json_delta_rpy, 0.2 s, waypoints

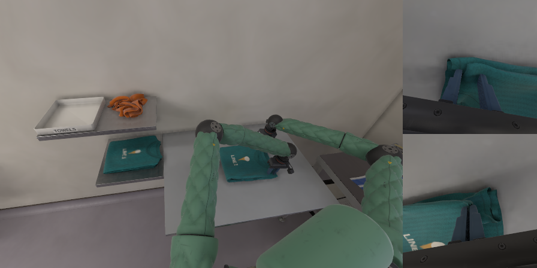R 884 -281 74, 13 16 -98, 1 -99 -16, 2. L 673 -288 26, 5 15 -99, -3 99 15, 28. Base. Camera 33 227 966, 73 -9 -67, -10 -99 2

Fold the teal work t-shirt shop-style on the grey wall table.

{"right": {"position": {"x": 0.0, "y": 0.0, "z": 0.2}, "rotation": {"roll": -0.1, "pitch": -0.1, "yaw": 0.0}, "grip": 0.01}, "left": {"position": {"x": 0.0, "y": -1.3, "z": 0.3}, "rotation": {"roll": 0.2, "pitch": -0.4, "yaw": 0.0}, "grip": 0.21}}
